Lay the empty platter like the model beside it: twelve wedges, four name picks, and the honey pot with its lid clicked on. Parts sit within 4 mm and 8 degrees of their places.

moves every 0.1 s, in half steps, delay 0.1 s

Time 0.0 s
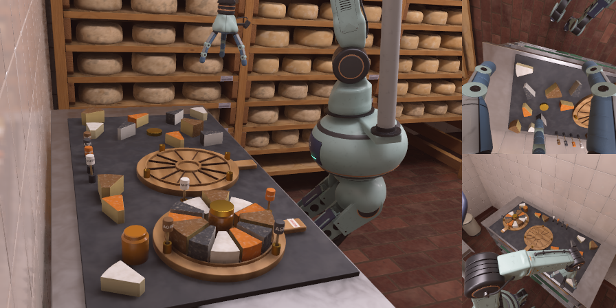C524 R499581645500600500504500400142t500418647i571541647m429541647e577484629

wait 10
R500494500
R498478500e500480500
R498460500e500460500
R496450499e500450500
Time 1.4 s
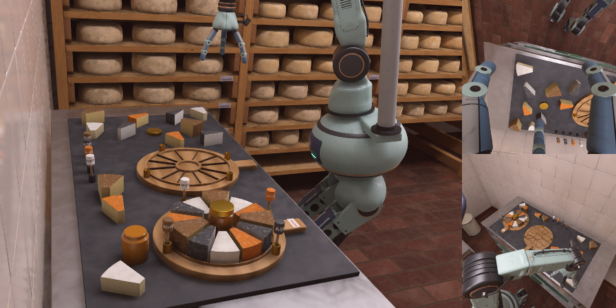C524 R499577645499600500504500400142t500418647i571541647m429541647e577483629

R498452500500500500500e500452500
R500454500e500452502
R502468500e493452503
R502492500e489468502
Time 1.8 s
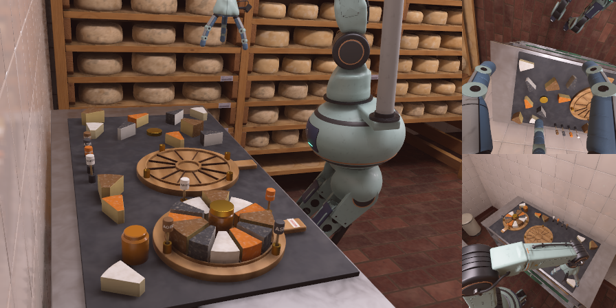C524 R499567645499600500504500400142t500418647i571541647m429541647e577472629

R502502500
hold
R504496501500500500500
R500496500
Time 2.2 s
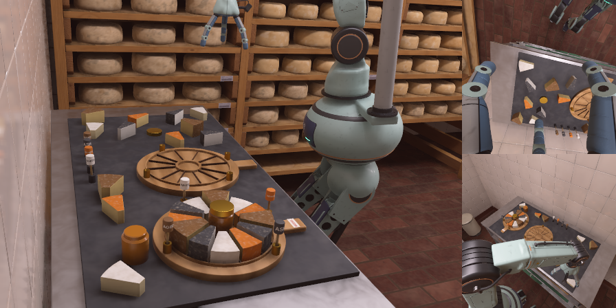C524 R500567645499600500504500400142t500418647i571541647m429541647e576468629

hold
R498500500 B507501507
B520503522
B535506539
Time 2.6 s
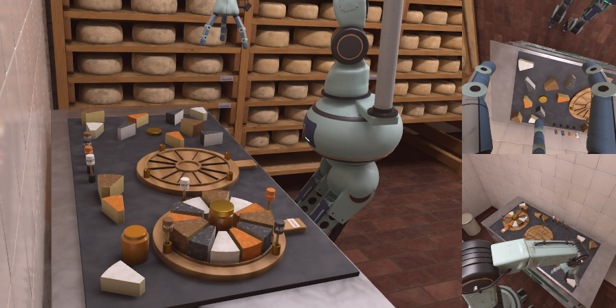C524 R498566644499600500506500400142t500418647i571541647m429541647e575468629

B546508551
B553510559
B553510559
B548510554
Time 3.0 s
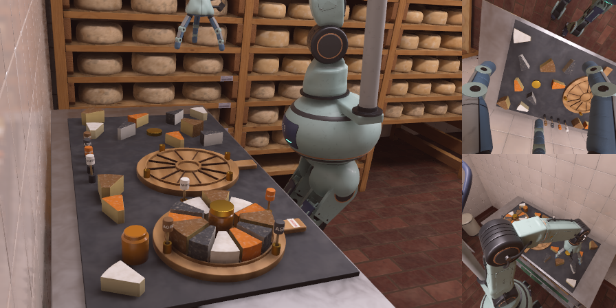C524 R475567622500600500522500402142t500418647i571541647m429541647e557468621

B537507543
B523504527
B509502510
hold
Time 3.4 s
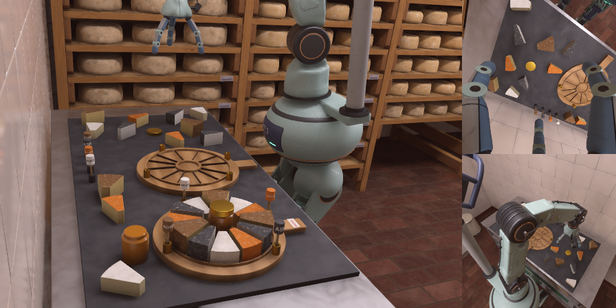C524 R462567604500600500533500405142t500418647i571541647m429541647e541468611

hold
hold
hold
hold
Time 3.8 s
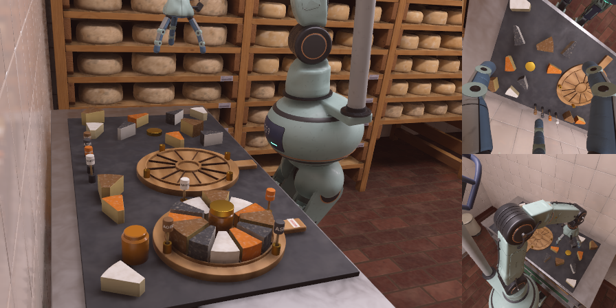C524 R463566605499600500532500405142t500418647i571541647m429541647e541468611

hold
R501504504500504500500
R506522523500522500500
R512544545500546500500
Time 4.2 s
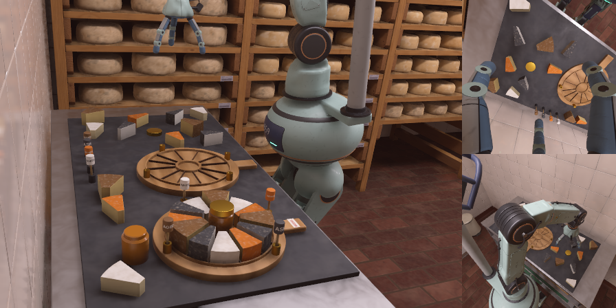C524 R463567606499600500529500404142t500418647i571541647m429541647e541468611

R518556558500566500500
R518556558500578500500
R518554556500584500500
R515550551500584500500
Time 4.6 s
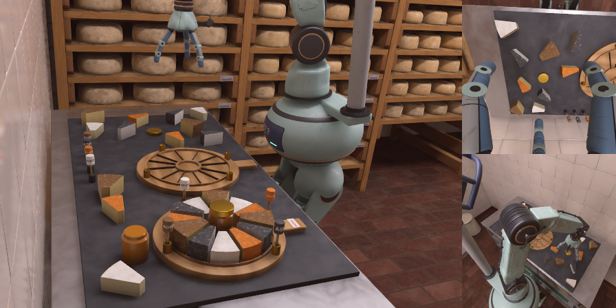C524 R467580618500600499477499403142t500418647i571541647m429541647e538468613

R516548549502584500500
R514546547502584498500
R512544545500584498500
R514546545500584500500
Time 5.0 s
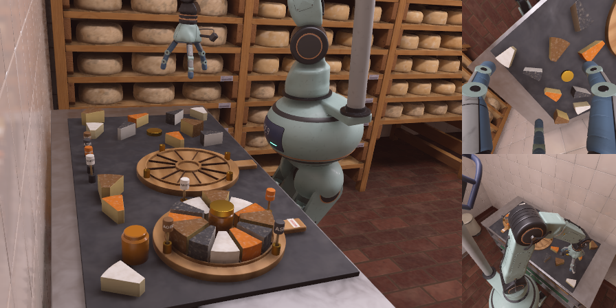C524 R469590629500600500423500436142t500418647i571541647m429541647e533470616

R514544545502584500500
R514544545502586500500
R514544545500586500500
R514546547500584500500
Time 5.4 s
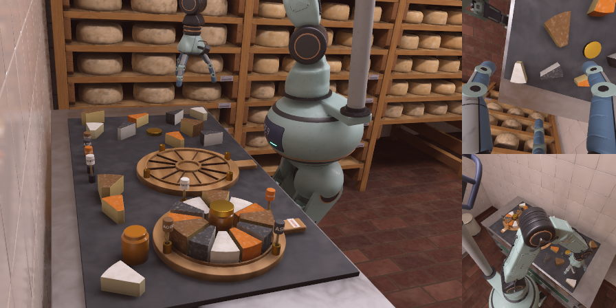C524 R472600639500600500400500496142t500418647i571541647m429541647e527473620

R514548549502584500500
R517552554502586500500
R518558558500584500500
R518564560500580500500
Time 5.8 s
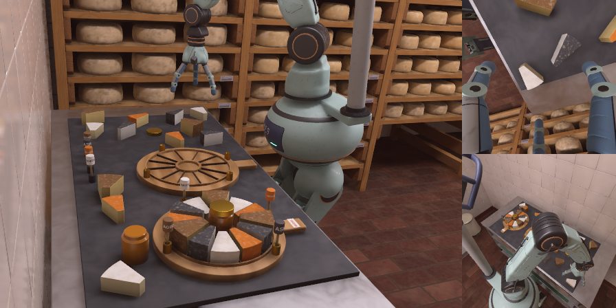C524 R476611650500600500418500557142t500418647i571541647m429541647e520477626

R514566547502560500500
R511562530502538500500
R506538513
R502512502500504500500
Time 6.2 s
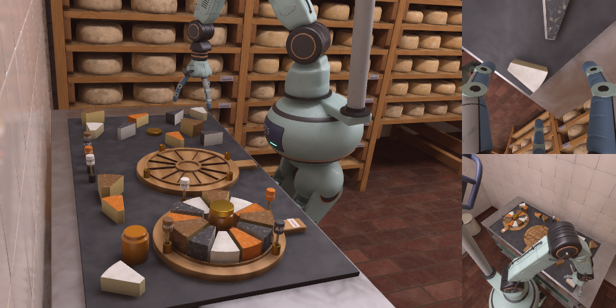C524 R478625659500600500447500585142t500418647i571541647m429541647e511485636

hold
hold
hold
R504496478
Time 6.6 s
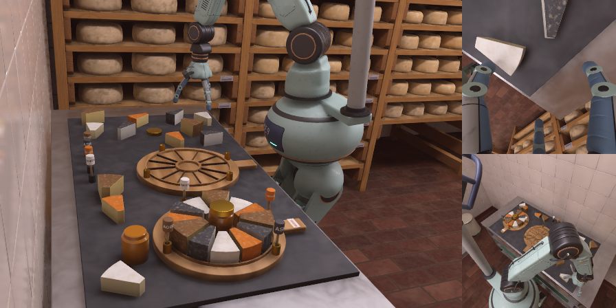C524 R478625659500600500447500585142t500418647i571541647m429541647e510486637

R510494455
R513498449502500500500
R512502457
R506502477
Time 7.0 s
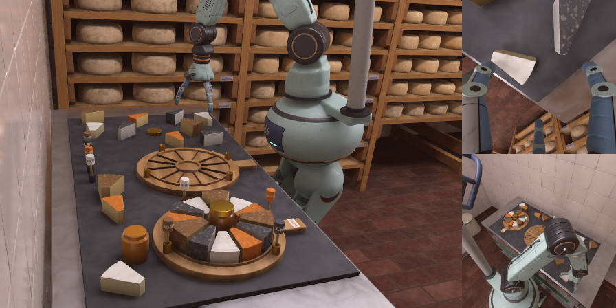C524 R481625651500600501447499585142t500418647i571541647m429541647e511484632

hold
hold
R500500500
R501498496
R505496485
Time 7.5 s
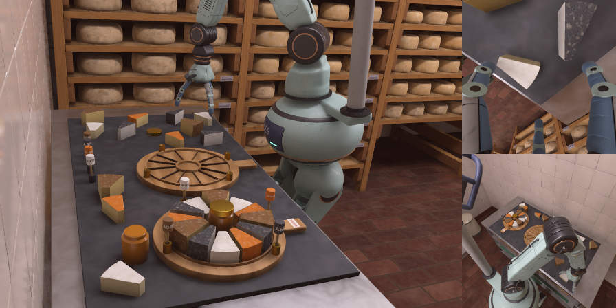C524 R481625649500600500447500585142t500418647i571541647m429541647e511483631

R508492475
R505494481500498498500
hold
R500500500498500500500
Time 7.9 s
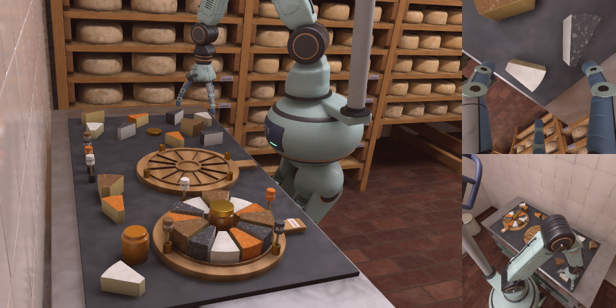C524 R482624645500600501446500584142t500418647i571541647m429541647e512482628

hold
hold
Rt500505500i498499499m502499499
Ri490494503m510494503
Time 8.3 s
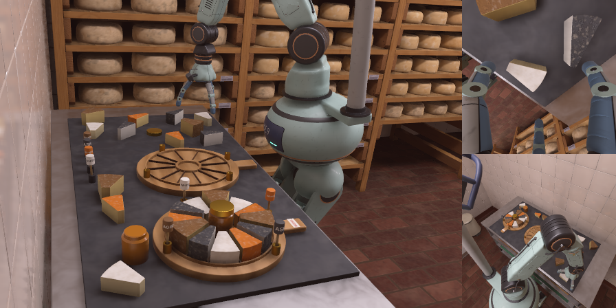C524 R482624645500600500446500584142t500418647i571541647m429541647e512482629

Rt500504500i481489506m519489506
Ri481489505m519489505
Ri481489503m519489503
Ri481489501m519489501
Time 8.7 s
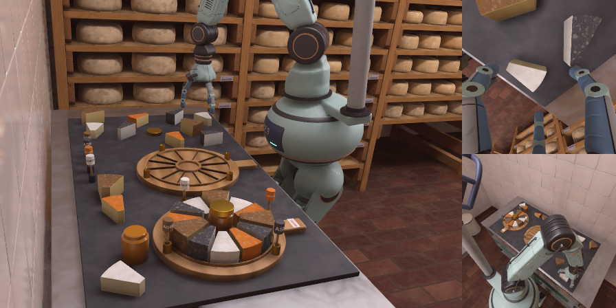C524 R482624645500600500446500584115t500424647i552530652m448530652e512482629

Ri482490500m518490500
Ri485492499m515492499
Ri490494498m510494498
Rt500499500i493496497m507496497
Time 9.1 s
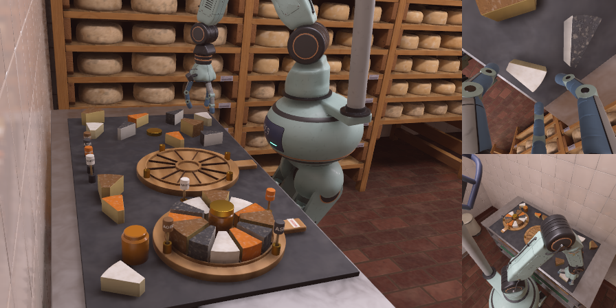C524 R482624645500600500446500584084t500423647i532519652m468519652e512482629

Rt500498500i495497497m505497497
Rt500497500i495497497m505497497
R500504500t500496499i497498498m503498498
R500522500i498498498m502498498
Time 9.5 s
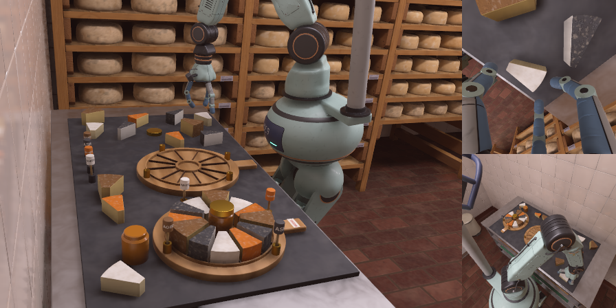C524 R482624645500600500446500584075t500421647i525514648m475514648e512482629

R500540502500502502500
R500544502t500499500
R500534500
R500520498
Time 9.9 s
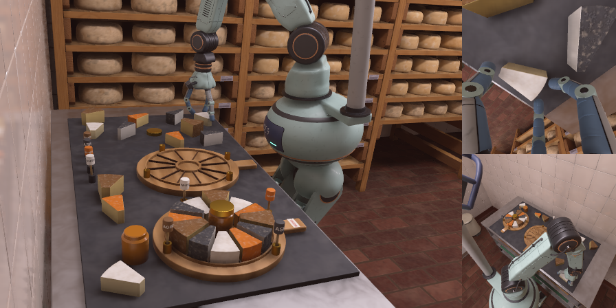C524 R482631645500600499447500585074t500418646i523513647m477513647e507487631

hold
hold
Rt500505500i495498500m505498500
hold
Rt500506500
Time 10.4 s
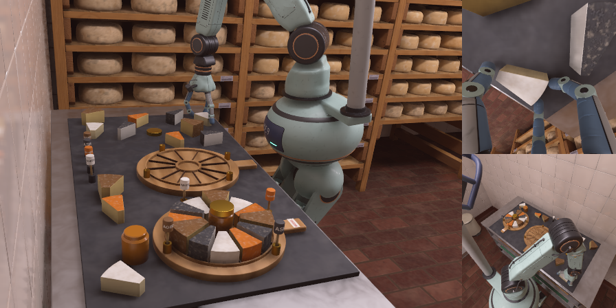C524 R482633645500600500447500585072t500419646i522513647m478512647e505488631

Rt500508501i498499500m502499500
Rt500509501
Rt500509500
Rt500509500i499498500m501498500
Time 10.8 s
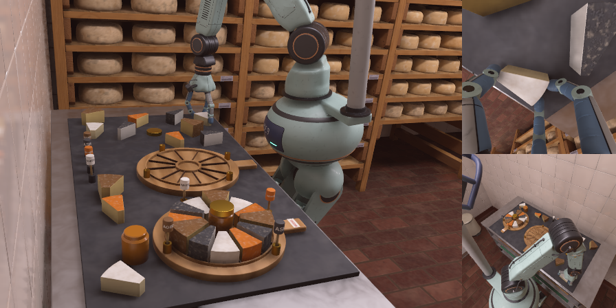C524 R482633645500600500447500585062t500428647i519511647m481512647e505488631

Rt500510500i499497499m502496499
Ri498495499m502494499
Rt500508502i498493498m502493498
Rt500506503i498492498m502491498
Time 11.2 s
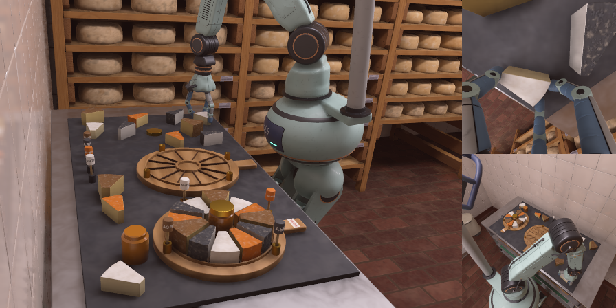C524 R482633645499600500447500585059t500432646i519512647m482512647e505488631

Ri497491497m503491497
R500496500
R498472498500502500500
R498444489500506500500
